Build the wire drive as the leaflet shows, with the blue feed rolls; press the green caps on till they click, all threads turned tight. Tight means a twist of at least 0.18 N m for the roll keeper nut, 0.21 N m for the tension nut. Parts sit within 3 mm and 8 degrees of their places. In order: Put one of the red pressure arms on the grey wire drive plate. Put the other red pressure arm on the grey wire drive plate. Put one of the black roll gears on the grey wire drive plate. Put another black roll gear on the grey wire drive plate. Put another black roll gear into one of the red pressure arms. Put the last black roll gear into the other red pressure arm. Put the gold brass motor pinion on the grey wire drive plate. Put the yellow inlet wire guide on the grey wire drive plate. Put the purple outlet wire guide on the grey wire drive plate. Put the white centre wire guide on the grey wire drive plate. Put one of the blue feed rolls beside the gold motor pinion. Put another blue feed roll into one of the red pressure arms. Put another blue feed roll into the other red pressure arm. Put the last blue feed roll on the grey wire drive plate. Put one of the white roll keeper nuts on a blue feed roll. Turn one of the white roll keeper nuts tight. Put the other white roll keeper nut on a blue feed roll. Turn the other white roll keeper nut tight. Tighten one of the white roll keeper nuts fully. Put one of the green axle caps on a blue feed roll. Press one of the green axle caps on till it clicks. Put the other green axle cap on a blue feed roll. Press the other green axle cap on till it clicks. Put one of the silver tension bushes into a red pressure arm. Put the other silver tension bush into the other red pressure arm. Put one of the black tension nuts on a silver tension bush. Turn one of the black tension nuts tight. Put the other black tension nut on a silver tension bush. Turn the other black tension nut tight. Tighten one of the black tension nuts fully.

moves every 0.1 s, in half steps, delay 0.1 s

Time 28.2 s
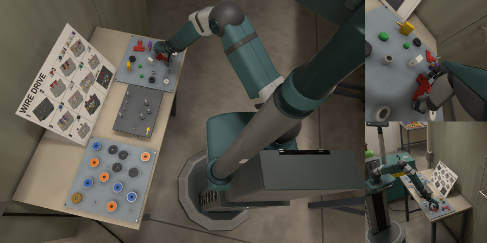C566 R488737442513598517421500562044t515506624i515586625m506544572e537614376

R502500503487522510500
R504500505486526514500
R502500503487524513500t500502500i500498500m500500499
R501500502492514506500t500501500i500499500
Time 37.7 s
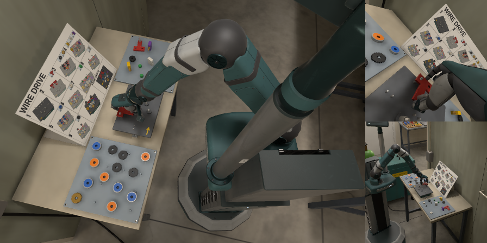C566 R452717354503600508402501520043t515507624i515585625m506544565e526590333

R502510499
R500510500
R500512500
R501512502
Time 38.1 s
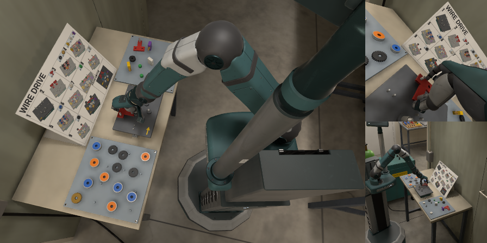C566 R452719354503600508402501520043t515507624i515585625m506544565e525592333

R500510500
R500510500
R502510499
R502510499
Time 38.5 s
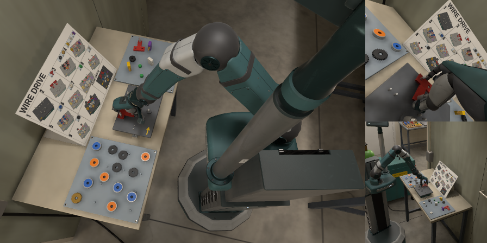C566 R452722354503600508402501520043t515507624i515585625m506544565e524593334

R502510499
R500510500
hold
hold
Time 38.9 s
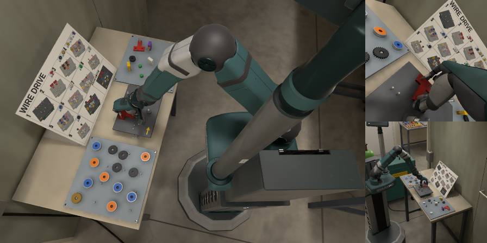C566 R452724354502600508402501520043t515506624i515585625m506544565e522595334

hold
Rt500504500i500496500
Rt500501500i500499500
Rt500498500i500502500
Rt500497500i500504500
Rt500497500i500503500
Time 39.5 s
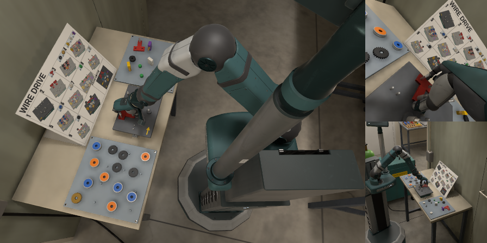C566 R452724354502600508402501520046t515505624i515587625m506544565e522595334

Rt500498500
Rt500501500i500502500m500499503
Rt500501500i500501500m500499505
Rm500500506
Rm500500505
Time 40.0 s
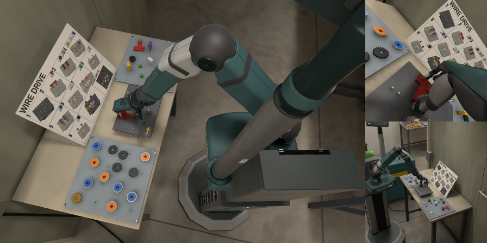C566 R452724354503600508402501520048t515504624i515590625m506543569e522595334

Rm500500504
R501494504500502500500t500498500i500502500
R504482515498506501500
R505472532495514504500
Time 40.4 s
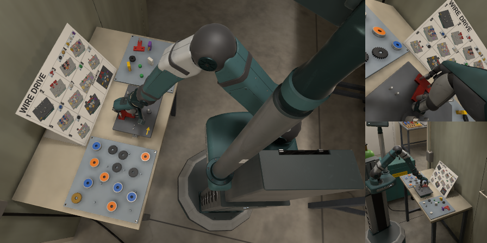C566 R452723355502600508402501521049t515503624i515591625m506543574e522595334

R507470553492524506500
R509472572491530507500
R512476580491532507500
R512478583492532509500
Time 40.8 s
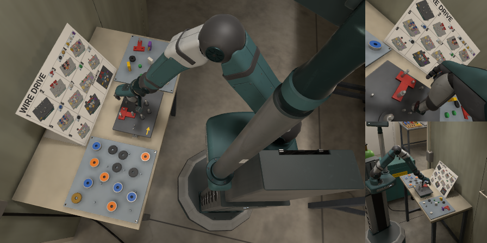C566 R453717367499600501408498540050t515502624i515592625m506544574e527592338

R512480585492532509500
R513480587492532509500
R514482588490532510500
R515482590492532512500
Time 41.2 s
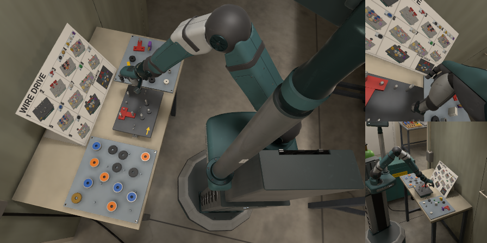C566 R455712385491599495421496561050t515502624i515592625m506544574e531591344

R515486590492532512500
R514488591493532513500
R515490593493532513500
R516492594493532513500
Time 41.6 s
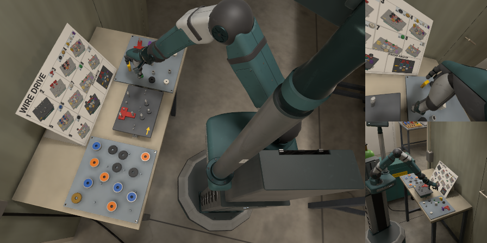C566 R457709404480598492439494579050t515502624i515592625m506544574e533593352

R517494596493530513500
R519498598493530513500
R519504598494532515500
R517508599492530516500
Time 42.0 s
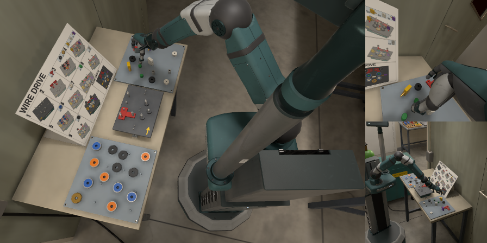C566 R460708425468594492460494592050t515502624i515592625m506544574e535598360

R517516602492530516500
R516528597494530518500
R517544589494528518500
R515556577495526517500
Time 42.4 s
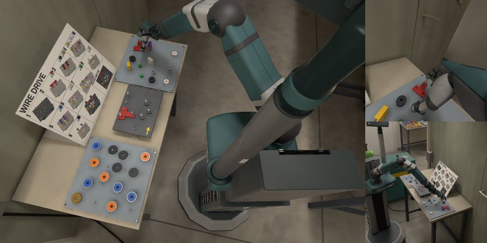C566 R462713446455589495483497599050t515502624i515592625m506544574e535607370

R514564556497520515500
R510564535497516512500
R506556518497512512500
R505542506499508508500
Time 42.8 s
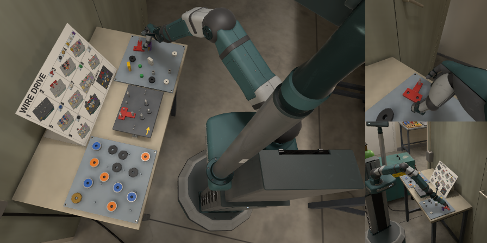C566 R463726457446584499498500600050t515502624i515592625m506544574e534621378

R504522502
hold
R501500502500500500500
hold
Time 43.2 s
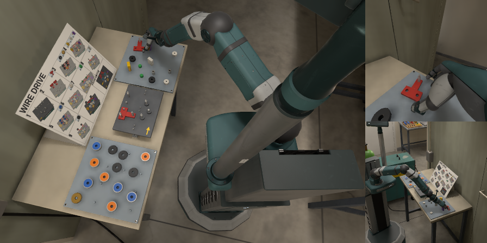C566 R464730458443582500500500600050t515502624i515592625m506544574e534626379

hold
R497476500
R494448502
R488428504
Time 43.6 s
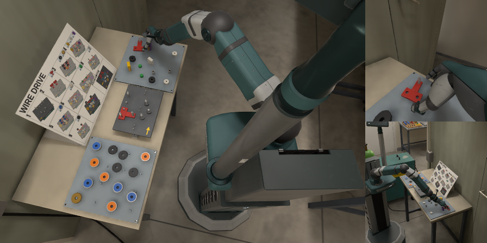C566 R463727458443582500500500600050t515502624i515592625m506544574e534625379

R485422507
R477432510500498500500
R472458512
R477514510500498500500
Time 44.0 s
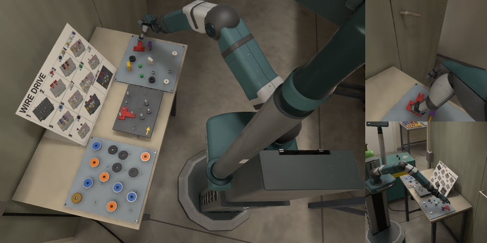C566 R459712460443582499499500600050t515502624i515592625m506544574e535617376

R489568506
R495586504
R498578501500500500500
R500564500
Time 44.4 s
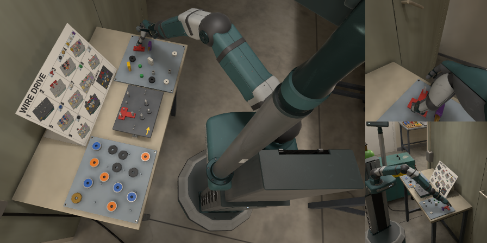C566 R457725461443582499498500600050t515502624i515592625m506544574e532626378

R502552499
R502538499
R500526500
R501514502
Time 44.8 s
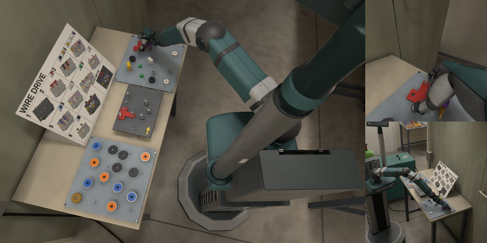C566 R456735461443582499498500600050t515502624i515592625m506544574e531635380

hold
hold
Rt500505500i500494500
hold
Rt500505500i500494500
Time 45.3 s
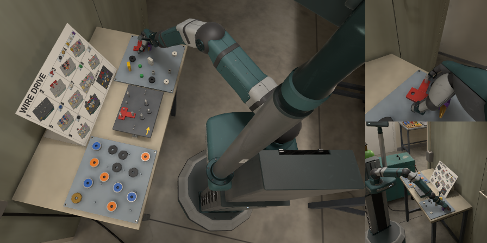C566 R457737461443582499498500600050t515502624i515591625m506544574e531637381

Rt500505500i500494500
Rt500501500i500498500
Rt500503500i500497500m500500499
Rm500500498
Rm500500497
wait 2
R497498500501492489500
R496498501501482479500
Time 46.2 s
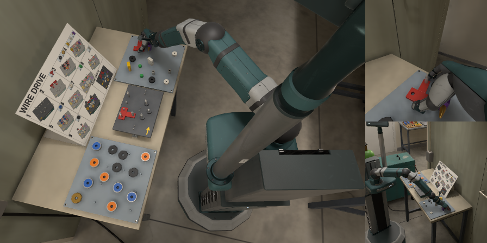C566 R457737461443582499498500600044t515506624i515586625m506544571e531637381

R496498501503478475500
R496498501503478475500
R496498501504478476500
R497498500505476478500
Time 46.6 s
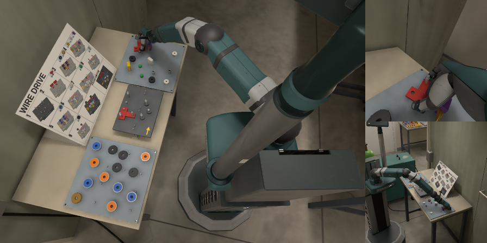C566 R456736461460591493483500599044t516506624i515586625m506544571e530639381

R497498500505476478500
R496498501507476479500
R494498499508476481500
R496500498508474481500
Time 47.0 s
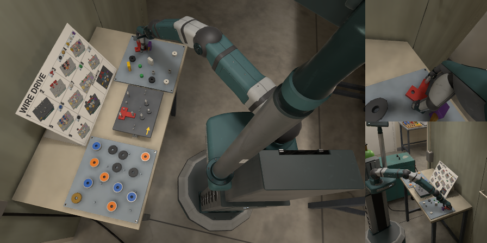C566 R456736461477597491465500594044t516506624i515586625m506544571e529642381

R496500498509474483500
R496498498509474483500
R497500500510474484500
R499500498512474486500
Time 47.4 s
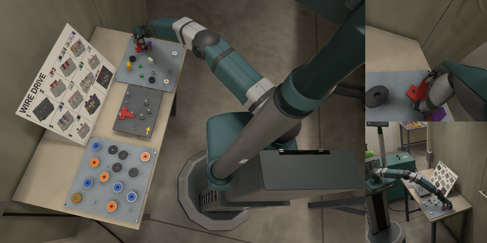C566 R456736461492600495447500585044t516506624i515586625m506544571e528645380

R498500497512474486500
R496500498512474486500
R498500497513474487500
R498500497513476487500t499502500i501498500
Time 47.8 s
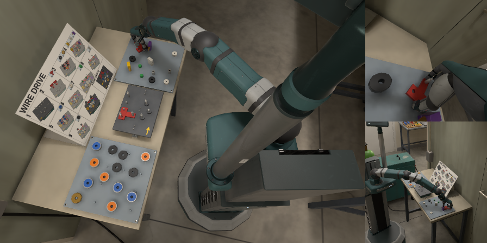C566 R456736461504600503431500573044t516506624i515586625m506544571e528646380

R499500498508484491500t499501500i500499500
Rt500499500i500501500
Rt500496500i499503500
hold
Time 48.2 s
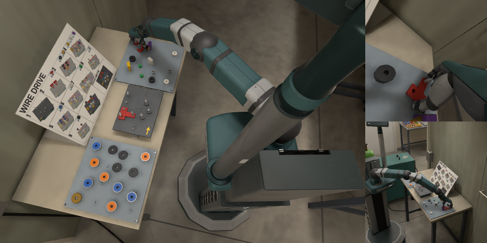C566 R456736461509599510423500564045t515505624i515587625m506544571e527646379

Rt500498500i500502500
Rt500501500
Rt500501500i500501500
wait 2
R500504497500500500500
R499506496
hold
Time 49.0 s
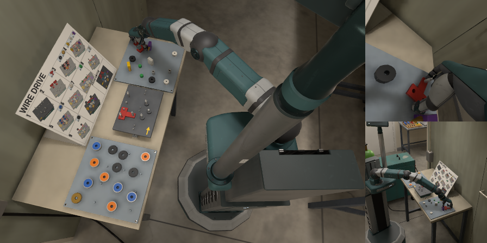C566 R456736461509599510423500564048t515504624i515589625m506544571e527645379

hold
R500504500t500505500i501494500m500500504
hold
Rt500505500i501494500
Rt500501500i500499500
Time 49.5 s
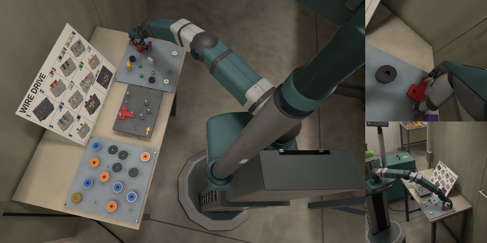C566 R455737461509599510423500564045t515505624i515587625m506543574e527646379

Rt501504500i501495500m500500499
Rt501507500i501492500m500500497
hold
Rt501507500m500500497
Ri501492500m500500497
hold
Rm500500497
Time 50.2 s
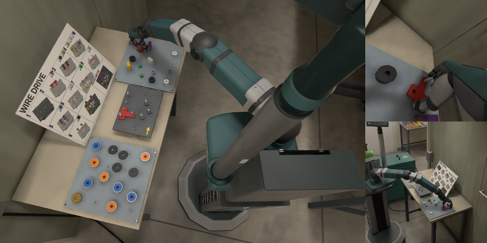C566 R455737461509599510423500564043t515507624i515586625m506544570e527646379

hold
R500502500m500500497
R500498500
R502494499
R502486499
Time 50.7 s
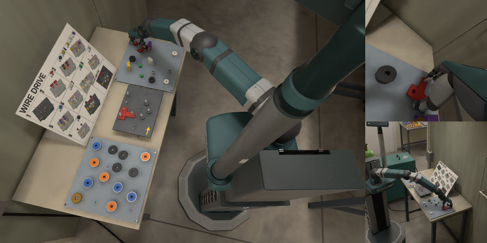C566 R455736461509599510423500564043t515506624i515585625m506544566e527646379

R501472502496504501500
R502460503491510502500
R504454505485518504500
R504454502481526505500
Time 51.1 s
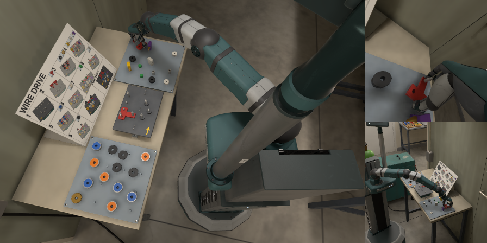C566 R456731461508599507425502566043t515506624i515585625m506544566e527642379

R504454499478528505500
R505456496478528505500
R505456493478530505500
R507456489477530503500
